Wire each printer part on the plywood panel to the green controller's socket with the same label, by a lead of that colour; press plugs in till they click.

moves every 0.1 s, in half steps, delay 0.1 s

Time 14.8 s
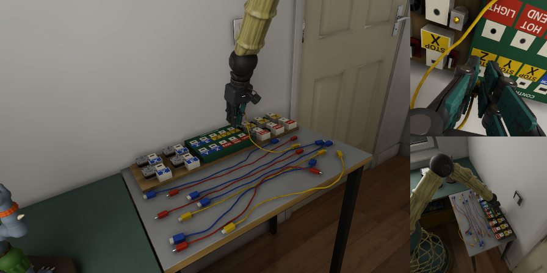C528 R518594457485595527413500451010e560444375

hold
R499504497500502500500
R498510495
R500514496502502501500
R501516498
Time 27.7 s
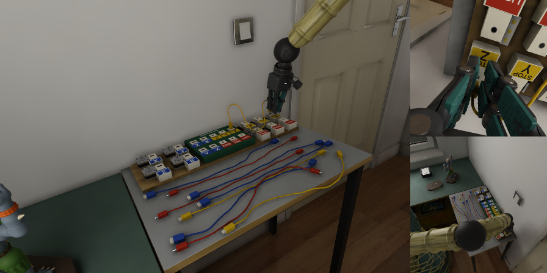C528 R562596483488597521413500451010e641456425

hold
hold
R499502497
R498504495
R497508496
R498512499
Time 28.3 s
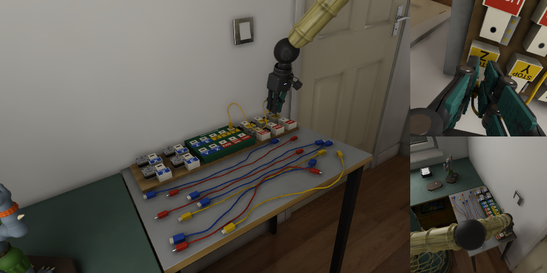C528 R561597482488597521413500451010e639456425

R500518500
R501526498497500501500
R501536498495500497500
R501534498493500496500
R499528497
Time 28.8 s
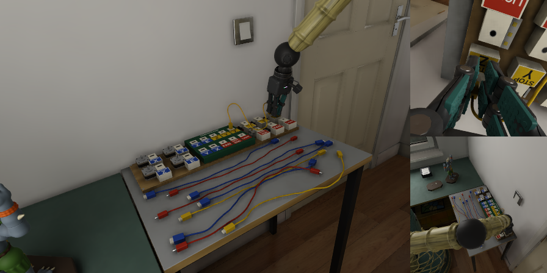C528 R562601482488597521413500451011e638458426

R498522499
R498510499498500499500e506510505
R498498499500500500500e509500500
R498496499e504496497
Re501498498
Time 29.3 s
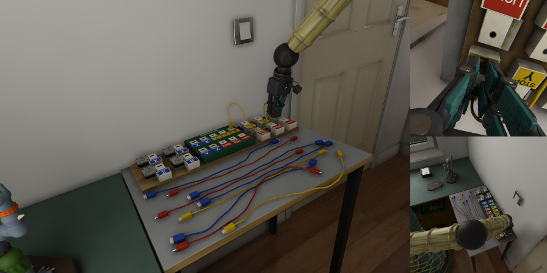C528 R562601482489597520412500452010e639458426

R496496498502498501500
hold
hold
R498496499501500503512
hold
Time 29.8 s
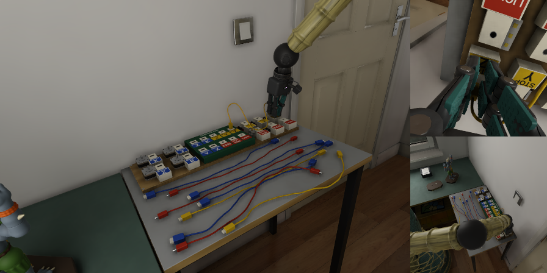C528 R562601482489597520413500451010e639458426

hold
hold
R501496498
R502474496496502500500
R504448493487504503500
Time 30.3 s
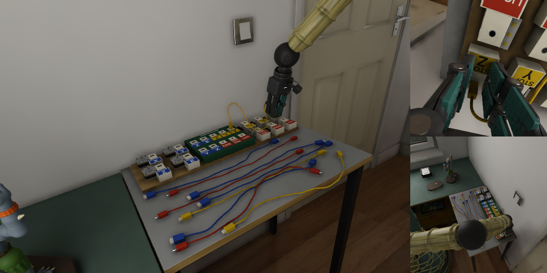C528 R561600482488597521413499451023e639457425

R505420491482504504500e579498500
R509404487478506504500e586498494
R513398475472510506500e584494489
R518406460470514507500e579494486
R529422443468516506500e577494485
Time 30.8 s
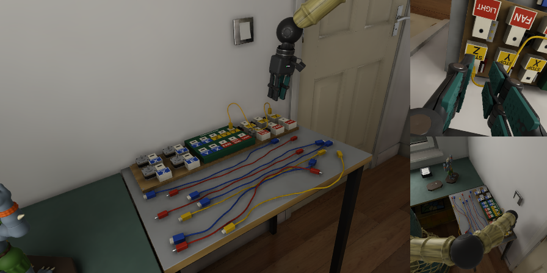C528 R564577478484599502410487459023e662455423

R538446425466516505500e578500484
R539472410465518502500e573504485
R531490399465520502500e563508487
R510502393468520502500e543506490
R490510392470520501500e520506497
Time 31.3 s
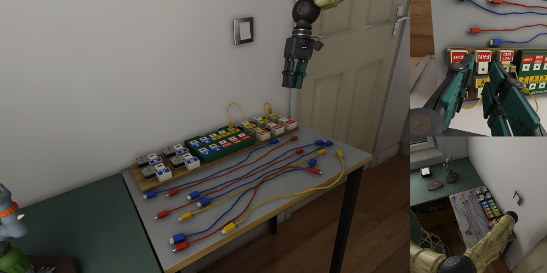C528 R572567456478595477405474481023e679455419

R472514392473520500500e503506504
R463516396473520500500e495508506
R457516399475520501500
R453518402477518502500
R445518400477518502500
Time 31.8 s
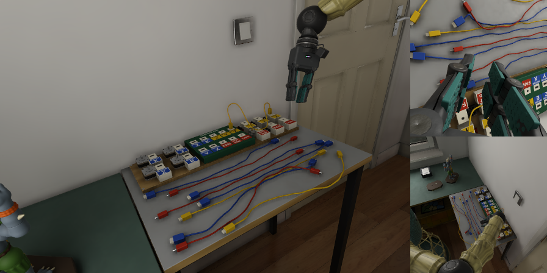C528 R564570428472588461404472505023e676456420

R442520403477518502500e466514519
R442520407479518503500e465520520
R443520408479518501500e461520520
R442520407479518501500
R439520408480518503500
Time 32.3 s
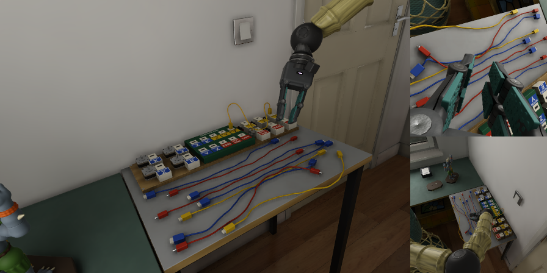C528 R549575404464579450407474525023e665459424

R440522407480520503500
R442522407480520503500
R441522409480518503500e451544526
R442522407480518503500e450552528
R441522409480518503500e450556528
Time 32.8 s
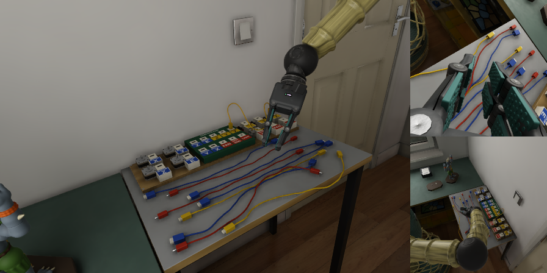C528 R535580382455570444412478543023e654465429

R442522407480518503500e448566527
R443522410480520503500
R444524411479520505500
R448526422478520509500
R455530434476522508500
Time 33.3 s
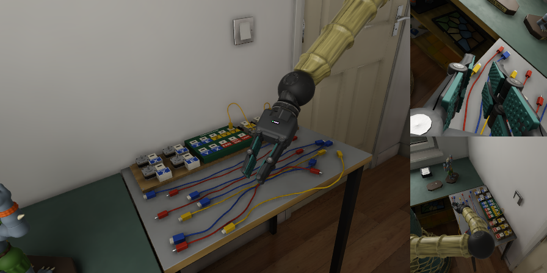C528 R519586359444559442422485560023e639481436

R466532456476522508500
R476532472477520511500
R482530486480518512500
R488530496480518512500
R495530502481516511500
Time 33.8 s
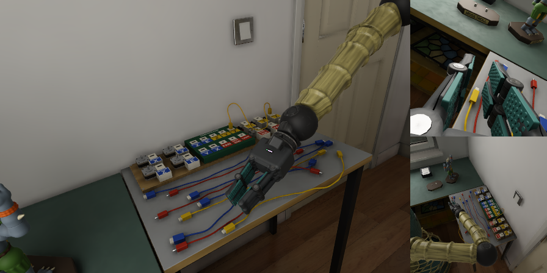C528 R511594348430542443434493575023e641516442

R497530505481514511500
R496528507483514512500
R496526507486512511500
R498518504491508509500
hold
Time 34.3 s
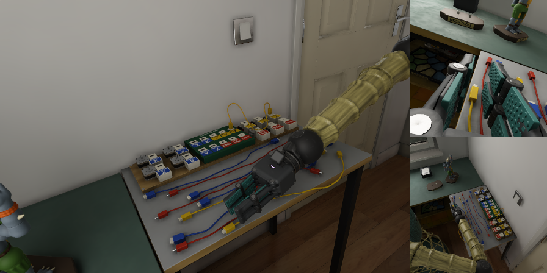C528 R509601349420527447445500583023e655550438

hold
hold
R493506496
R488512494
R486518493
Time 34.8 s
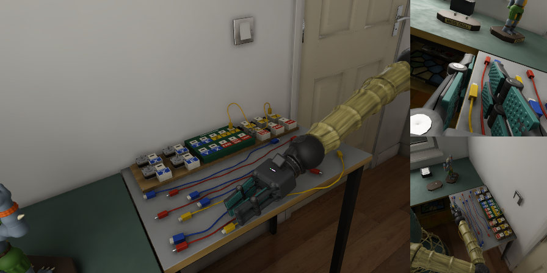C528 R508602349418524447446500584023e656556436

R487522495
R493518496
R498512499
R500506500
hold
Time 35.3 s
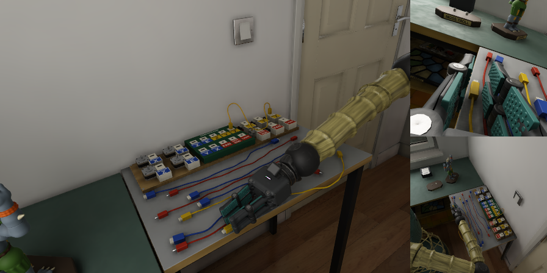C528 R506607348418524447446500584023e654560435

hold
hold
R500500500500502500477
hold
hold
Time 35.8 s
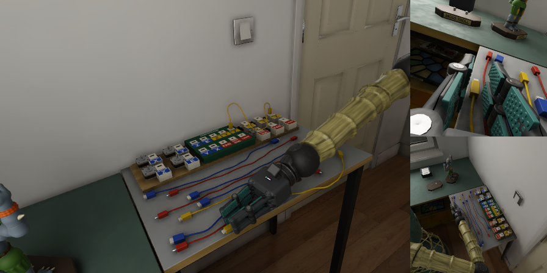C528 R506607349418524448446500584020e655560435

hold
hold
R499488497502496496500
R497472496505492494500
R496464503510490489500
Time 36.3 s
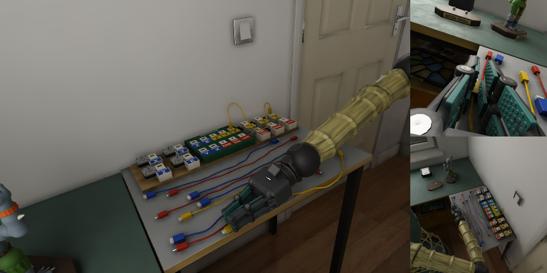C528 R506605348419525447445500584010e652554437

R496462512513488488500
R496462516514488489500
R495462518514486489500
R496462525516484490500
R496464534517482488500
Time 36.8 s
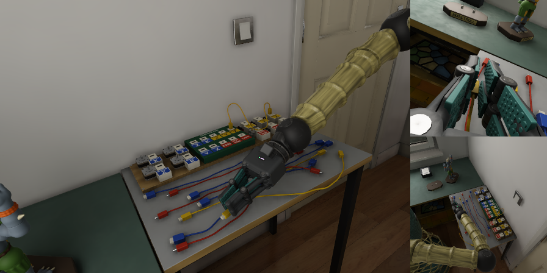C528 R505595352428538442436496577010e640520442

R497462541520480488500
R496460547523478489500e454352476
R497458550525474490500e464360470
R500458558527472491500e464372464
R500462561527472491500e465390462
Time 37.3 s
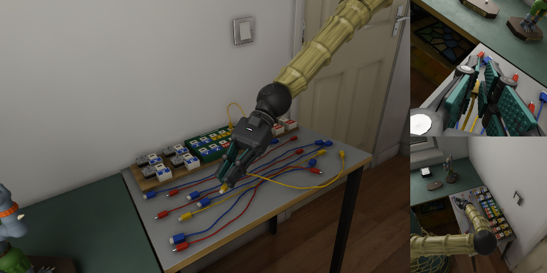C528 R505586363442554439423489563010e632490438

R500468561528472494500
R501476564530470495500
R505482565529470497500
R507484566529472497500
R508490569528472498500
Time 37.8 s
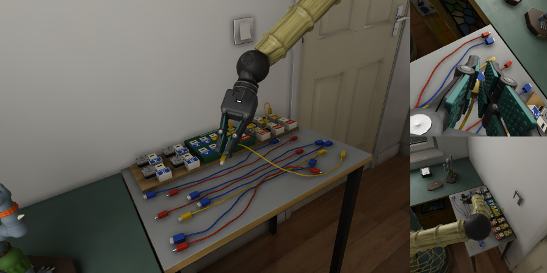C528 R506578382462573443408479534010e624464427

R508494569528472498500e487470482
R508498572530472499500
R510500573531472500500
R510504573531472500500
R510508577531474500500
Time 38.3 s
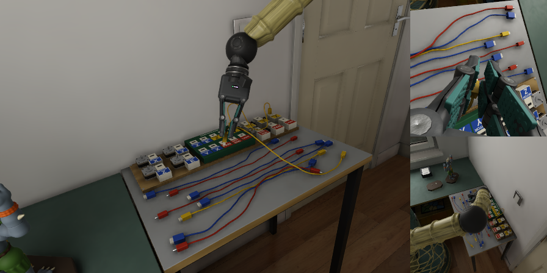C528 R509576401475586456403474504010e621456423

R512510578531474500500e488486489
R513512581531476500500
R512512578533476501500
R510514577534478499500
R510518577535480498500
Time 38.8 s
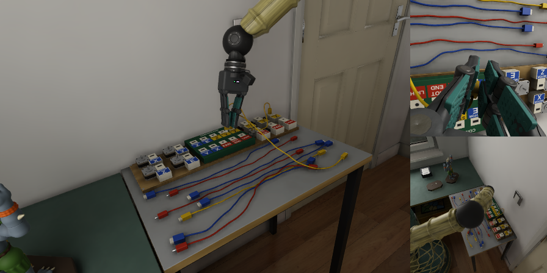C528 R512578420482595475405476478010e619453420

R507524578537482498500
R505530574538482497500e453480474
R500542567538484495500e435486469
R489564557537488494500
R480574548534490495500
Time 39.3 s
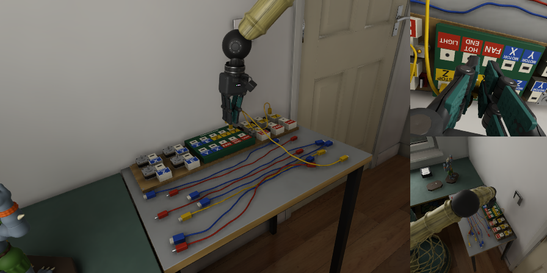C528 R514587442487599507411491456010e603448412

R476554544524494497500
R477526536513496497500
R487510520504498500500
hold
R498502499
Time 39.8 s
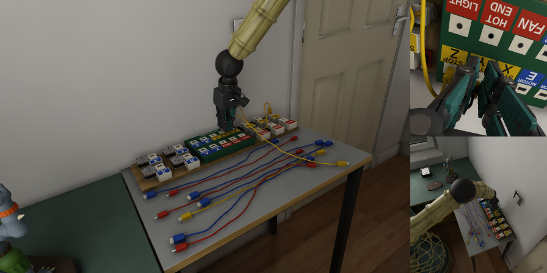C528 R509596451488597520413500451010e591451408

hold
hold
hold
R501508498
R501516498
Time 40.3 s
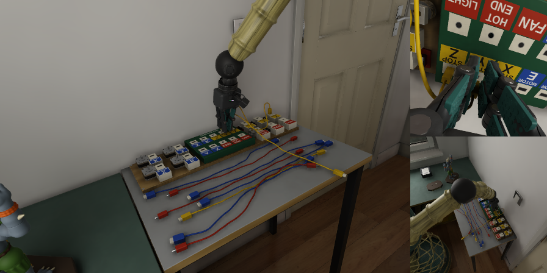C528 R509596451488597520413500451010e591451408

R501522498
R500522500499502497500
R500526500497502496500e497524514
R500532500495500497500e503530521
R503526499e504522518
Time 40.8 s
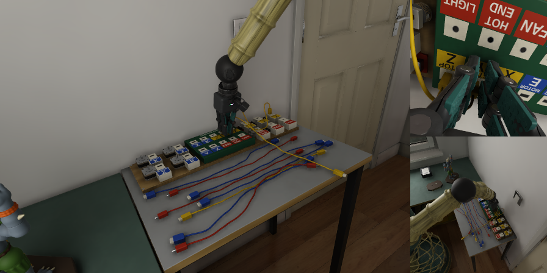C528 R509600451489597521412500452011e589454409

R503520499
R503510499497500496500
R503502499499500497500
R501500498500500500500
hold
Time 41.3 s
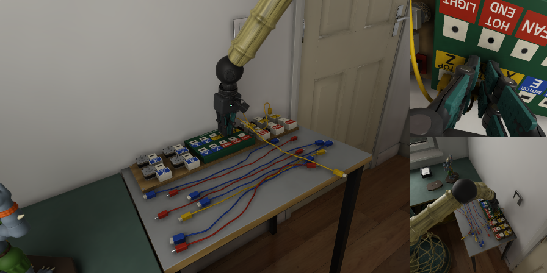C528 R509601451489597520413500451010e589454409

R501498498
hold
R501498498500500500512
hold
hold
hold
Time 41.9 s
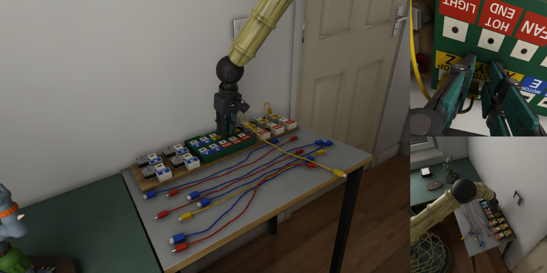C528 R509600451488597521413500452023e589453409

R500498500498500499500
R502476496496500495500
R503450495493500492500
R505422491489498490500e549478509
R506404488486498488500e558476509
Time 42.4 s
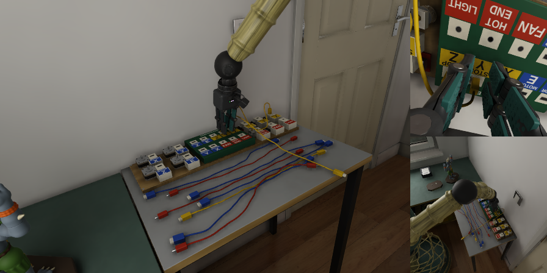C528 R510593450492598517413502451023e595450410

R514398478483498485500e555474506
R520402465480496483500
R530422446476494481500
R542444427475492478500
R552470416473492477500e525488499
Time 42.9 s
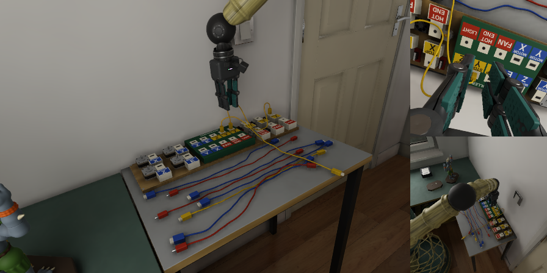C528 R514571442504600502415505448023e606445410

R559490411473492477500e524496506
R569508418473490477500e523506512
R576518422473488477500e521512515
R581524429472488477500e519518521
R585528435472486477500e516522522
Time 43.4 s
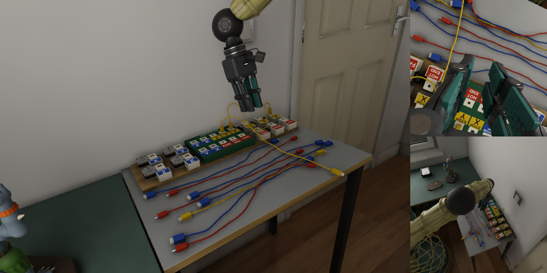C528 R533569419526594478422508438023e613444413

R586532441472486477500e512526524
R587534443472486477500e510532525
R589536444472486475500e505534525
R588540446472486475500e499538524
R587540448474484476500e495538522
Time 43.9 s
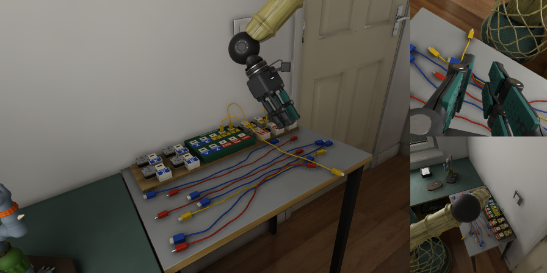C528 R554576405546580463431507428023e616450417

R586540450475484474500e491542522
R580540453475486474500
R569544461476486472500
R553546471476486472500
R537548481476486472500
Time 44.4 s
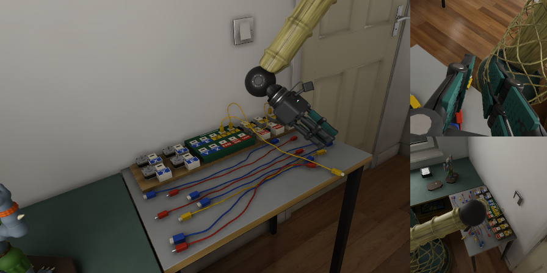C528 R575587393568558455443503418023e612461423

R519550494479488471500e437584517
R504550505480488469500e433590513
R497542510483490476500
R496532507489494481500
R499516502
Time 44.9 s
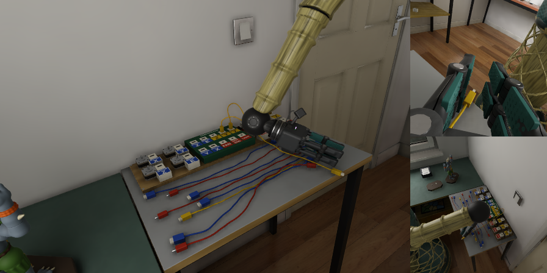C528 R579600392584529454452500412023e597482427

R500506500499498497500
hold
hold
R502506496500498500500
R505514494500496500500
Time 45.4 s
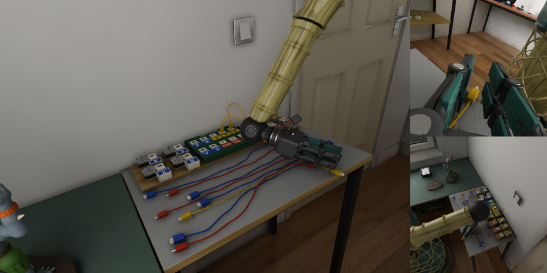C528 R579602392586524455454500411023e593486426

R505520494500494500500
R503522495
R502518496500498500500
R501514498
hold
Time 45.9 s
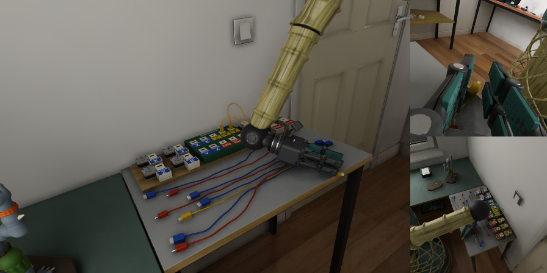C528 R580606391587524458457500410023e590489426

hold
hold
hold
R500500500500500500477
hold
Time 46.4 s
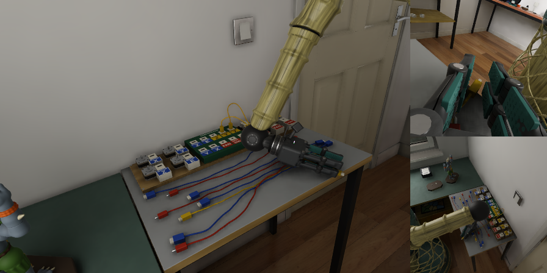C528 R580607391587525458457500410018e590489426

hold
hold
hold
R501488498502500501500e508492502
R501472498507500504500e516470499
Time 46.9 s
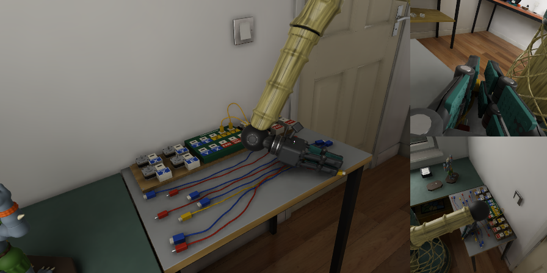C528 R580607391587525458457500410010e590489426

R499460506516498513500
R496456516523494521500
R490460529524490523500
R489470539523486525500
R488480546520482526500e531440484
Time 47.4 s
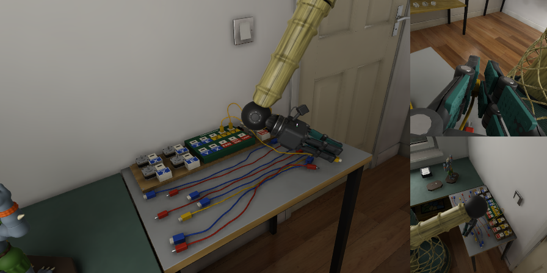C528 R579597397583547471462510408010e597469422

R487484547518480527500
R488486550515478528500
R488486550511474528500
R488488550508472529500e543462495
R490488551506472528500e550468499
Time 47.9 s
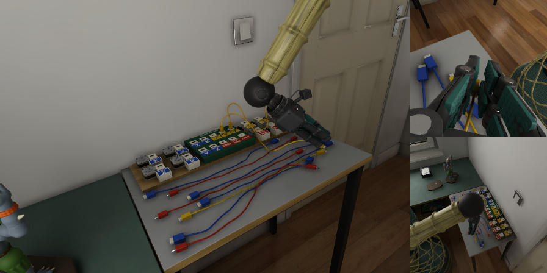C528 R576594409573567492477513404010e604459419

R489488553502472526500e555474501
R490488551501472525500e559478503
R489490553498472526500e564484506
R489492553495470527500e571488509
R489494553495470527500e575496511
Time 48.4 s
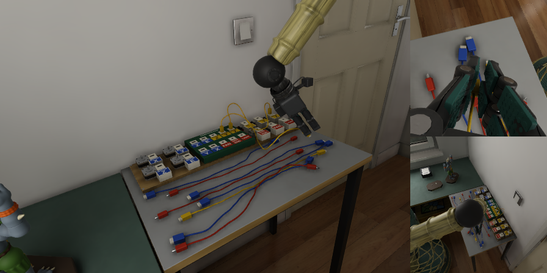C528 R573591424552585510502510401010e623452421

R486492554495472527500e579502513
R486494554493474528500
R485496555490474529500
R484498557490476529500
R483498559490478529500e583536518
